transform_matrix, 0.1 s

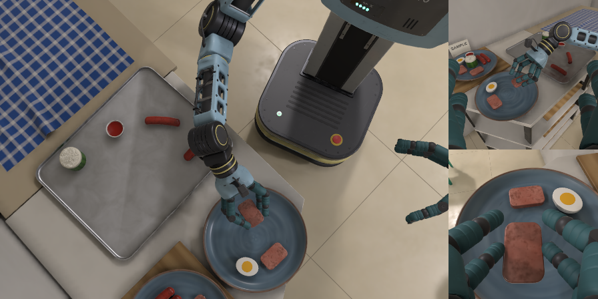R 598 -70 92, 42 71 -57, 86 -51 0, 34, tips 19 -25 131, 19 25 131, -19 26 131, -19 -27 131. L 445 153 338, 47 -85 -25, -88 -47 -5, 112, tips 19 66 131, 19 -66 131, -19 -66 131, -19 66 131. Base. Camera 697 -99 1104, -20 -9 -97, -43 90 0
right matrix: 0.296 0.859 0.418 0.598 0.489 -0.512 0.706 -0.070 0.820 -0.004 -0.572 0.092; gripper: 0.034; thumb: 0.019 -0.025 0.131; index: 0.019 0.025 0.131; middle: -0.019 0.026 0.131; ring: -0.019 -0.027 0.131
left matrix: 0.073 -0.881 0.467 0.445 -0.249 -0.469 -0.847 0.153 0.966 -0.054 -0.254 0.338; gripper: 0.112; thumb: 0.019 0.066 0.131; index: 0.019 -0.066 0.131; middle: -0.019 -0.066 0.131; ring: -0.019 0.066 0.131
base: 0.000 0.000 0.000

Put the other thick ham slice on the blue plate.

right matrix: 0.215 0.925 0.313 0.586 0.525 -0.380 0.762 -0.008 0.824 0.001 -0.567 0.071; middle: -0.019 0.016 0.129; ring: -0.019 -0.017 0.129
left matrix: 0.072 -0.882 0.466 0.445 -0.249 -0.469 -0.848 0.154 0.966 -0.055 -0.253 0.338
